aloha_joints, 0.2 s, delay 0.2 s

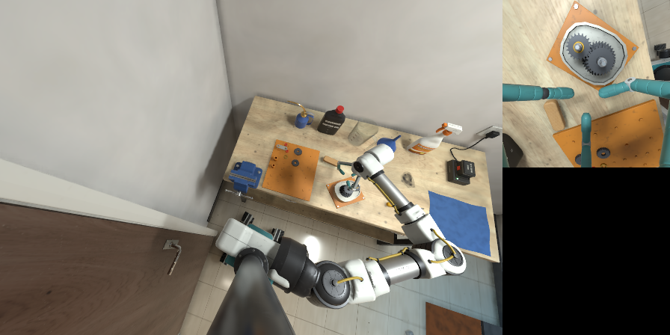R joints 77 57 -86 112 80 -86 -82, 540 -278 109, 1 0 -100, -73 68 0, 40, tips 0 -26 167, 23 14 168, -23 13 167. Torso joints 495. Base. Camera 26 15 1094, 32 17 -93, 46 -89 -1
[1.340, 0.991, -1.501, 1.954, 1.395, -1.502, -1.423, 0.23, 0.000, -0.026, 0.167, 0.023, 0.014, 0.168, -0.023, 0.013, 0.167, 0.495, 0.000, 0.000, 0.000]

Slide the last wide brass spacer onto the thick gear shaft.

[1.343, 0.762, -1.512, 1.945, 1.372, -1.541, -1.285, 0.24, 0.000, -0.027, 0.167, 0.024, 0.015, 0.168, -0.024, 0.014, 0.167, 0.497, 0.000, 0.000, 0.000]
